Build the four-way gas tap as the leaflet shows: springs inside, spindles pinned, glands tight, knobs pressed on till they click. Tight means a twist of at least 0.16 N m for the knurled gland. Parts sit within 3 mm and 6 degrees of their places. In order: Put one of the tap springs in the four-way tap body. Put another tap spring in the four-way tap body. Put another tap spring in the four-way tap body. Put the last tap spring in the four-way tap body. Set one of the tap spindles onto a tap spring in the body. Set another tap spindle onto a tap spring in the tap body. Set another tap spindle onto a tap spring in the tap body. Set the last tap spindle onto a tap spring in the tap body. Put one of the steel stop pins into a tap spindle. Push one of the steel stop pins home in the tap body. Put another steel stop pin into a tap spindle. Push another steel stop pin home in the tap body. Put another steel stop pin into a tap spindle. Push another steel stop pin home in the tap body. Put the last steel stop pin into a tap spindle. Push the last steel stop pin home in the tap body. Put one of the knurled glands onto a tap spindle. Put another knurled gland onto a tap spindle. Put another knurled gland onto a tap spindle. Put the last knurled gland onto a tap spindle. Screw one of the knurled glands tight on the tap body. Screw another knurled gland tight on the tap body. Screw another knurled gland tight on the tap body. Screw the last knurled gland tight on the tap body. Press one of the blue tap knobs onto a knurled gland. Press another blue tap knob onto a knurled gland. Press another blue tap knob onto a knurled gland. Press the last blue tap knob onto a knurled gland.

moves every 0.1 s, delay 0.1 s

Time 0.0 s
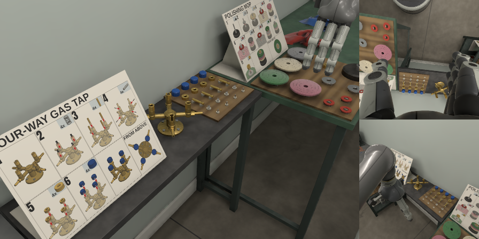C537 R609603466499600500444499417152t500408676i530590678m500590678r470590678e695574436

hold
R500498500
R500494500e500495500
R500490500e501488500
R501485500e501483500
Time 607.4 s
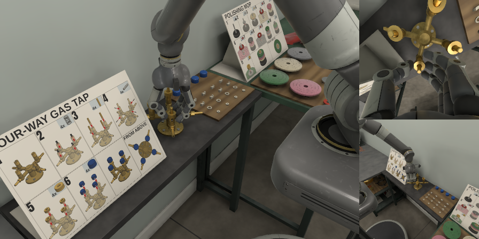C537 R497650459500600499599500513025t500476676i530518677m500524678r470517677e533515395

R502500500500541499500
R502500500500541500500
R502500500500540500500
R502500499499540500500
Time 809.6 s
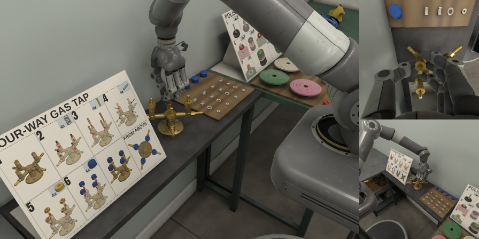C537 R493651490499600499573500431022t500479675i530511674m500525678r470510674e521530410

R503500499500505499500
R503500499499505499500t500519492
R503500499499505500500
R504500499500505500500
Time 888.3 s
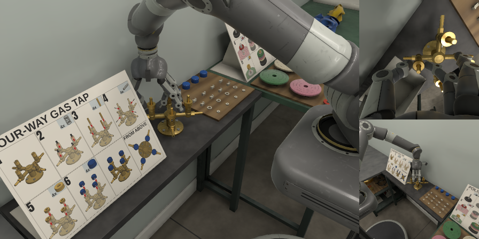C537 R480651473500600499600500507027t500473676i530593677m500523678r470595676e517533395

R501497500500495500500t500496499m500504499
R501495500t500496500i500514493m500505500r500514492
R500490500i500517491r500521488
R500484500i500521488m500503501r500521487
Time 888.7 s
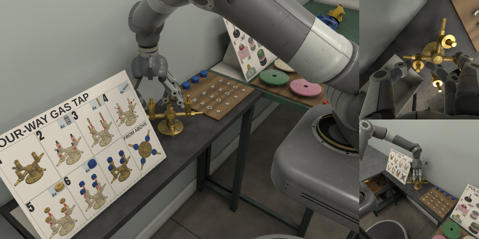C537 R480648473501600499599499511035t500469676i530603672m500528677r470606671e518531395

R500477500i500519487r500516489
R501472499i500514489r500511491
R507475500500501500500i500509493e508489494
R515483502i500505496
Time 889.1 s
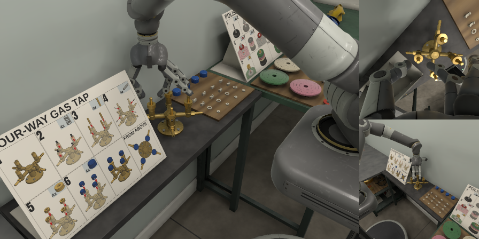C537 R482637473500600500599500510037t500468676i530622659m500529678r470622660e522526393

R522492503500502500500r500504496
R529497504500503499500
R532499504500504500500
R532500503499504500500
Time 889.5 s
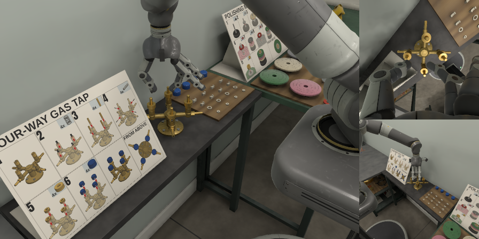C537 R494635474500600500600500506037t500468676i530625657m500529678r470621660e526521392

R532500503500503499500
R531501503500503499500
R527504502500503500500
R523508503500502500500
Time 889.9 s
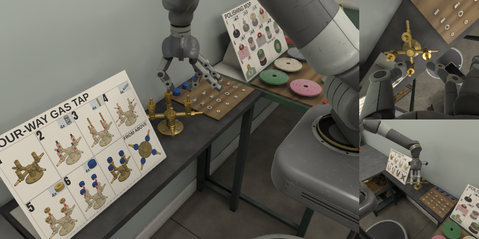C537 R507636475500600499600500501037t500468676i530625657m500529678r470621660e530517393

R514517502500502499500
R506525501
R502526500
R500522500
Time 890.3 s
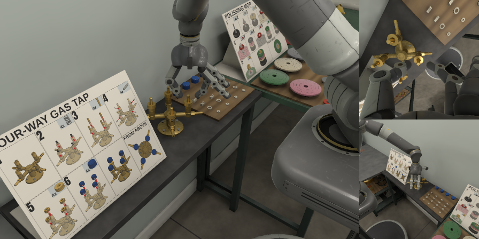C537 R511646476501600499600499500037t500468676i530625657m500529678r470621660e527521396

R501517500
R500512499
R500506500
hold
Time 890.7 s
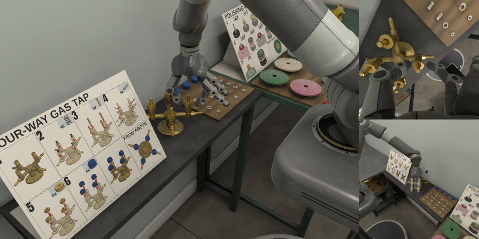C537 R511651476501600499600499499037t500468676i530625657m500529678r470621660e524523397

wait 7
Rt500502499m500497499r500503497
R499500500t500508498i500495504m500488497r500501499
Rt500507500i500500499m500493500r500503497
Rt500511501i500501499m500490501r500504496
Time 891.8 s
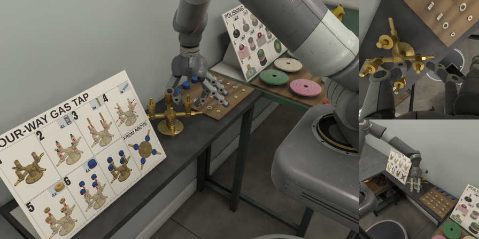C537 R511651476501600499600499500028t500472675i530622659m500523677r470620661e524523397

Rt500499500i500503498m500500501
Rt500508497i500498502m500485494r500502498
Rt500516492i500493506m500472486r500498501
Rt500522490i500493506m500466482r500495504
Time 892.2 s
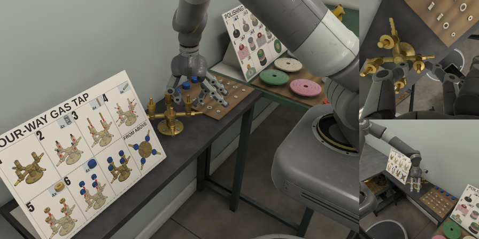C537 R511651476501600499600499500024t500474675i530623658m500521677r470619662e524523397

Rt500521491i500492506m500468484r500494505
Rt500523491i500492506m500466484r500495503
Ri500492506r500497502
Ri500492505r500497502
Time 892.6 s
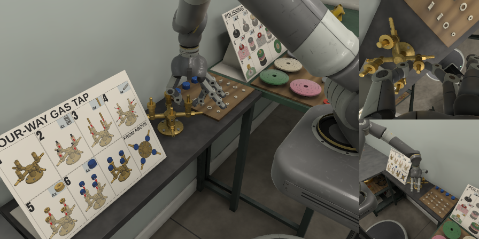C537 R511651476501600499600499500022t500475675i530614666m500520677r470610669e524523397

Ri500492505r500494504
Ri500492505r500495503
Ri500492505r500497502
Ri500492504r500498501
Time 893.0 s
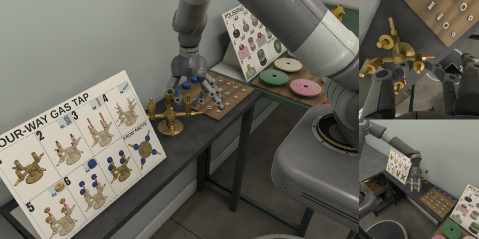C537 R511651476501600499600499500022t500475675i530605672m500521677r470605672e524523397

hold
hold
R500499501500502501500i500496502m500465483r500498501
R500499500500503501500
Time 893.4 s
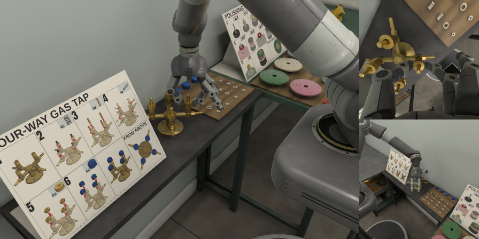C537 R511651476501600499600499499022t500475675i530598675m500521677r470604673e524523398

R500499500500503500500
R500499501500504500500r500498501
R500499501500504500500t500520492i500499500m500468485r500498501
R500499501500504500500t500521492m500467484r500498501
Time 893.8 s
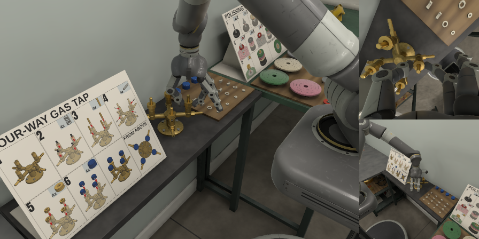C537 R511651476501600499600499494022t500475675i530595677m500521677r470602674e524524397

R500499501500504500500t500523491m500465483r500498501
R500499500500504500500
R500499500500504501500i500501500r500498501
R500499500500504501500
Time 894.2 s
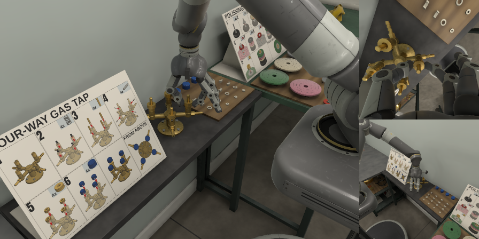C537 R511651476501600499599499488022t500475675i530594677m500521677r470600674e524524397

R500499500500504500500
R500499500500503500500
R500499500500502500500
R500499500500502500500
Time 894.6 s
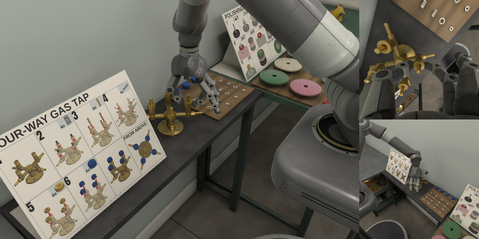C537 R511651476500600499599499484022t500475675i530595677m500521677r470599675e524524397

R500499500500502500500
R500499500500502500500
R500499500500502500500
R500499500500502500500
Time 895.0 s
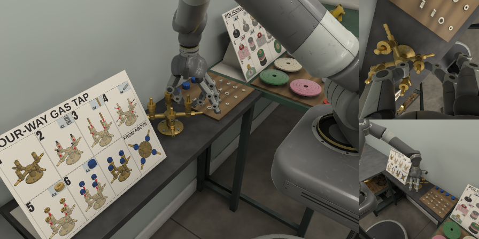C537 R511651476501600499598499482022t500475675i530595677m500521677r470599675e524524397

R500499500500502501500
R500499500500502501500
R500499500500502500500
R500499500500502500500
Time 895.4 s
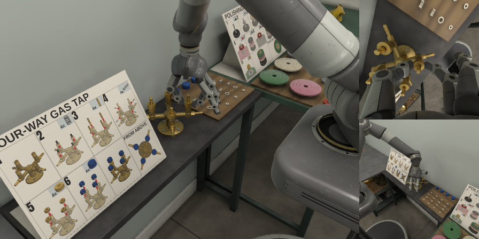C537 R511651476500600499598500480022t500475675i530595677m500521677r470599675e524524397

R500499500500502500500
R500499500500502500500
R500499500500502500500
R500499500500502500500
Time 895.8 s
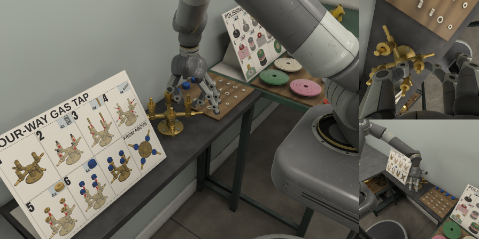C537 R511651476501600499598499478022t500475675i530595677m500521677r470599675e524524397

R500500500500500500500
hold
hold
hold
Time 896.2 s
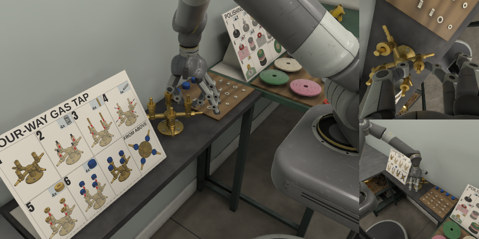C537 R511651476501600499598499479025t500474675i530595677m500523677r470599675e523524397

hold
Rt500516494m500475489
Rt500505499m500492498
Rt500499500m500501500
Rt500498500m500502500
Rt500497500m500503500
Rt500496500i500502499m500504500r500502499
Rt500494500i500516491m500506500r500513492
Rt500496500i500519489r500516490
Ri500519488r500515490
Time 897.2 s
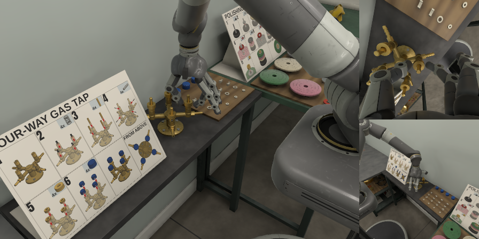C537 R511651476501600499598499478036t500469675i530606670m500528677r470608669e524524397

Ri500515489m500502501r500514490
R500498500i500512491r500511491
R500493500500498500500
R500487501500497500500i500505496
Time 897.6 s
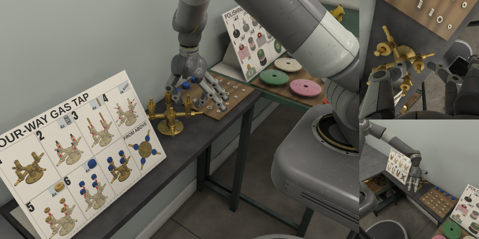C537 R511650476501600499598499479039t500468675i530623658m500530678r470623659e524524396

R500479501500496500500r500502498
R500474501500495500500
R499475502500494500500
R497478504500493500500
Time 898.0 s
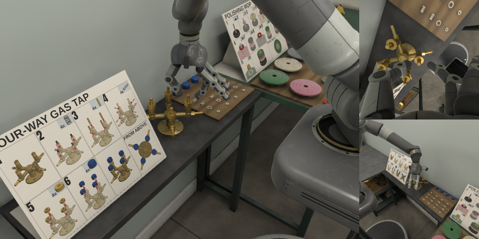C537 R511640476501600499599499487039t500468675i530625657m500530678r470624657e529519394

R490485508499491500500
R484492512499489500500
R480498516500488500500
R479500518500488500500
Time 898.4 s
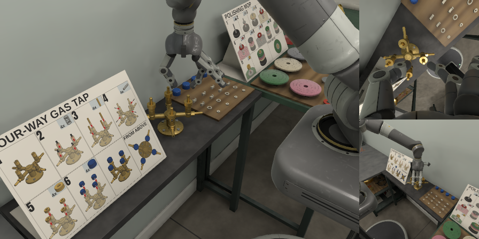C537 R504635481501600499600499503039t500468675i530625657m500530678r470624657e528519398

R479500518500488500500
R480501517500488501500
R483506513500490501500
R488512510500492500500
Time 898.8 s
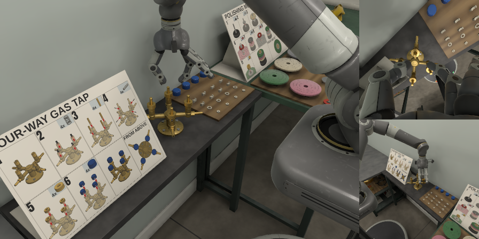C537 R496636489501600499598499521039t500468675i530625657m500530678r470624657e525525405

R494519505501495500500
R498524502501498501500
R500524500500499501500
R501520500
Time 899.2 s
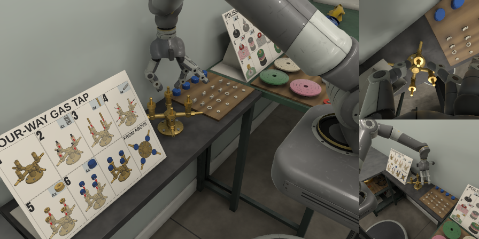C537 R494646490501600499596499526039t500468675i530625657m500530678r470624657e521530408

R500515500
R500510499
hold
hold
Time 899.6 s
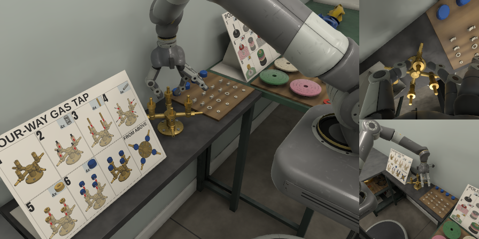C537 R494651490501600499596499526039t500468675i530625657m500530678r470624657e520532409

hold
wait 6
R500501500t500503501m500497500
Rt500504499i500499501m500492498r500498502
R500501500t500502501i500500499m500496500r500501500
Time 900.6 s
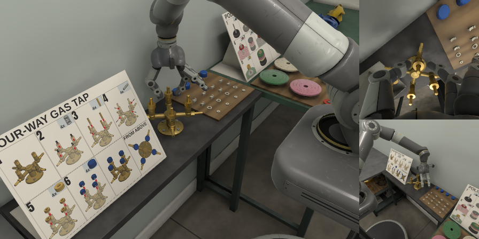C537 R494651490501600499596499526037t500469676i530625657m500529678r470624657e520532409

Rt500509500m500490500
Rt500511501i500501499m500490501
Rt500512500m500490500
R501500500t500507497i500502498m500489495r500499501
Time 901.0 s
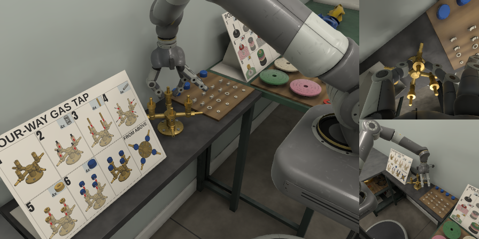C537 R494651490501600499596500526024t500474677i530621660m500522679r470624658e520532409

Rt500515492i500498501m500475487r500496504
Rt500523488i500494505m500464480r500492507
Ri500493506m500466482r500491508
Rt500525490i500494504m500465483r500492506
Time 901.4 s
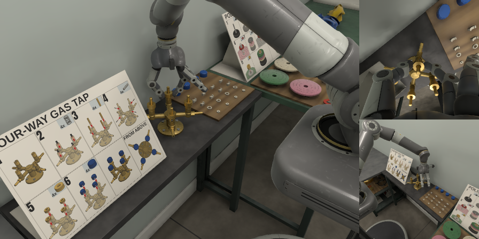C537 R494651490501600499596499526022t500475675i530615665m500520677r470619662e520532409

Ri500495503r500492506
Ri500496503r500495504
Ri500493504r500498501
hold
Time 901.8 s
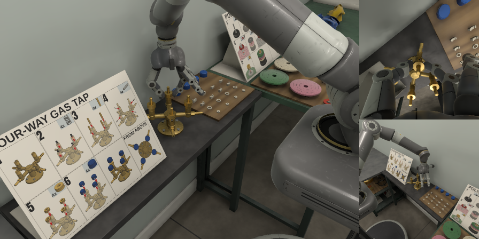C537 R494651490501600499596499526022t500475675i530610669m500520677r470609670e520532409

Ri500497502r500499501
Ri500496502r500496502
hold
Ri500497501r500497502
Ri500497501r500496502
R501499500500501500500i500497501r500496502
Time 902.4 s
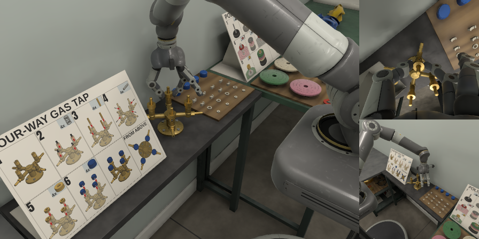C537 R494651490501600499596499526022t500475675i530601674m500520677r470605672e520532409

R501499500500503500500i500495502r500498501
R501499500500504500500i500495502r500498501
R501499500500504500500
R501499500500504500500
